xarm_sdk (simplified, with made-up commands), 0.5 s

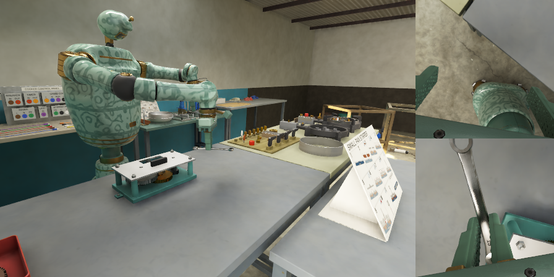R 608 -187 127, 5 -1 -100, 0 -100 1, 12. L 434 229 220, 20 -1 -98, -8 -100 0, 110. Base. Camera 821 -1039 399, -24 93 -26, 97 25 1
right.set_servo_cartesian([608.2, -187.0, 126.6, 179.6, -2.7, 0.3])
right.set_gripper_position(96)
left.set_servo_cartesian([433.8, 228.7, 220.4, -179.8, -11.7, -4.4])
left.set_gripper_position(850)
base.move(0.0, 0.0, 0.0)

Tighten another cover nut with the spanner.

right.set_servo_cartesian([619.1, -222.3, 101.6, 179.8, -2.8, -2.2])
right.set_gripper_position(3)
left.set_servo_cartesian([433.6, 228.7, 220.5, -179.8, -11.7, -4.4])
